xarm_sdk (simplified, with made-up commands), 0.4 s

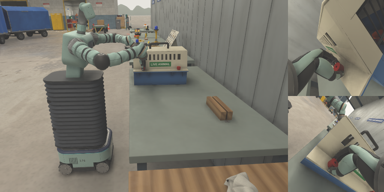R 525 -168 146, 5 22 -97, 20 95 22, 22, tips 12 22 104, 18 57 105, 3 55 105. L 538 168 145, 22 -8 -97, -91 34 -23, 22, tips 13 -22 104, 17 -57 105, 4 -56 105. Base. Camera 460 -1630 507, 4 93 -37, 100 -5 -2
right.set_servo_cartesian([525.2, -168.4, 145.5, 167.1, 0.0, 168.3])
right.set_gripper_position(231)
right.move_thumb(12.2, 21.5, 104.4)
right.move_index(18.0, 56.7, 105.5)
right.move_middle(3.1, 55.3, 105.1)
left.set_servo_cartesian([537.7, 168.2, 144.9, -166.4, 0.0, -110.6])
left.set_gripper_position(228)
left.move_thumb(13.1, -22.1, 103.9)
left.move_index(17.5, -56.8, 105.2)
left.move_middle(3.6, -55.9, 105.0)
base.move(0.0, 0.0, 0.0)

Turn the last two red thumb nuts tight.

right.set_servo_cartesian([523.6, -166.0, 144.7, 166.8, 0.0, 124.9])
right.set_gripper_position(73)
right.move_thumb(14.6, 36.5, 100.4)
right.move_index(17.0, 46.2, 103.0)
right.move_middle(3.7, 50.9, 103.8)
left.set_servo_cartesian([538.2, 170.2, 144.4, -166.3, 0.3, -145.2])
left.set_gripper_position(70)
left.move_thumb(14.1, -34.7, 100.9)
left.move_index(17.6, -46.7, 102.3)
left.move_middle(4.1, -51.6, 103.7)
base.move(0.1, 0.0, 0.0)
